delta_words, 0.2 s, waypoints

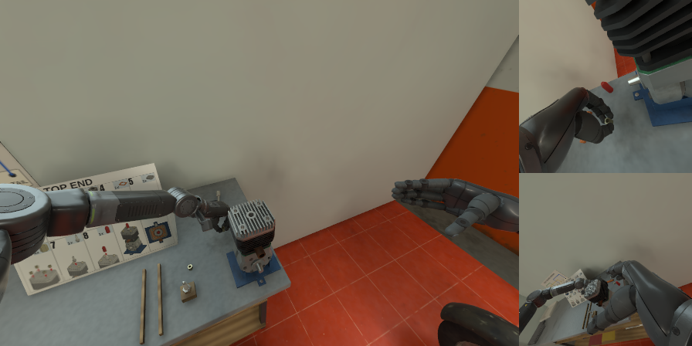R 303 269 252, -97 17 -14, -14 6 99, 96, tips 15 -12 123, 21 106 124, 4 106 125, -13 107 122, -28 104 102. L -133 590 446, 0 100 0, -74 0 -68, 5, tips 15 -35 124, 24 -55 126, 6 -55 125, -10 -40 59, -21 -40 54. Base. Camera 639, 0 61 79, 100 0 0

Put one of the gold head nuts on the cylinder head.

R right 0t500500500m500500500r500500500 L up 6 tipaway 0 close 5t501492498i499505499m500503499r500499498l500500499 B500500500
